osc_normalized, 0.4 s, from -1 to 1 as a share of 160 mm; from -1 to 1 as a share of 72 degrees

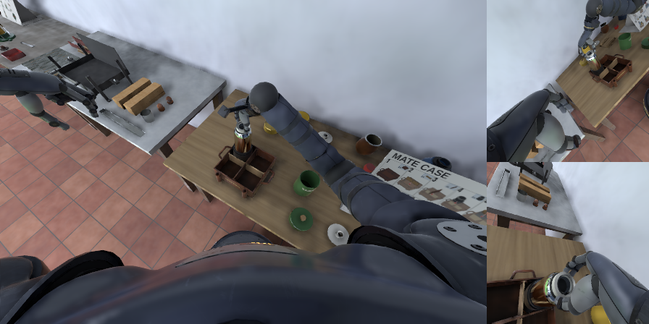R 547 -41 240, 1 0 -100, 96 29 1, 47, tips 16 14 125, 24 76 126, 6 76 125, -10 43 55, -22 42 51. L 455 390 402, 1 0 -100, -64 77 0, 53, tips 15 -13 125, 24 -80 126, 7 -81 126, -10 -40 66, -22 -39 59. Base. Head -5 60. Camera 116 -6 704, 50 -4 -87, -9 -100 0

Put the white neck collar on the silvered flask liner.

[0.002, 0.006, -0.005, 0.001, -0.002, 0.000, 0.33, -0.008, 0.001, -0.004, 0.000, 0.000, 0.000, 0.000, 0.000, 0.000, 0.000, 0.000, 0.000, 0.000, 0.000, 0.000, 0.000, 0.000, 0.000, 0.000, 0.000, 0.000, -0.10, 0.000, 0.000, 0.000, 0.000, 0.000, 0.000, 0.000, 0.000, 0.000, 0.000, 0.000, 0.000, 0.000, 0.000, 0.000, 0.000, 0.000, 0.000, 0.000, 0.000]
